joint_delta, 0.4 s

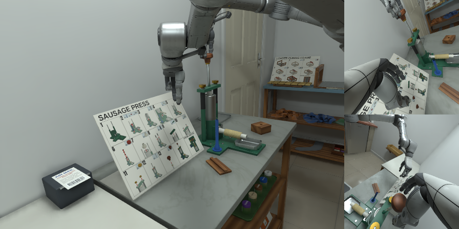R joints 104 44 -77 79 136 -69 -41, 653 -2 1156, -6 1 -100, -10 99 2, 70, tips 12 8 134, 26 95 136, 7 94 135, -11 44 72. L joints 100 88 -104 123 98 -35 5, 593 302 1023, -1 0 -100, -70 71 1, 45, tips 14 -20 134, 26 -82 136, 6 -81 135, -10 -43 71. Torso joints 693. Base. Camera 108 899 1202, 63 -72 -30, -77 -64 -7

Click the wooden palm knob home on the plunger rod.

R501501496503502505499501t500500500i500499500m500500500r500499499 L500500500500501499500500t500500500i500500500m500500500r500500500 B500500500
